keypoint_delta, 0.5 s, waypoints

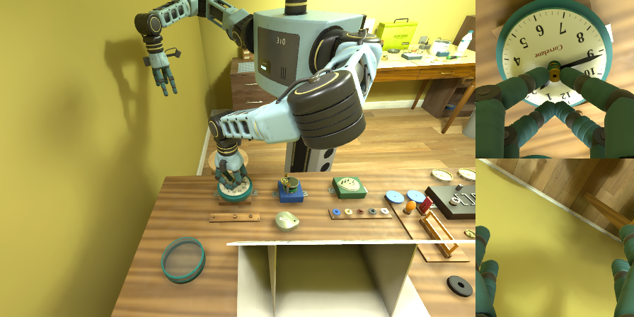R -317 326 879, 0 100 0, 49 0 -87, 112, tips 19 -66 131, 19 66 131, -19 66 131, -19 -66 131. L -53 519 503, 1 100 0, 93 -1 -38, 8, tips 18 12 131, 19 -12 131, -19 -5 130, -19 6 130. Base. Camera 1444, -4 64 77, 100 6 0

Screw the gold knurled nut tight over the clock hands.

R500500500500500500500500500 L508500499511500511487500488t500506500i500494500m500494500r500506500 B500500500
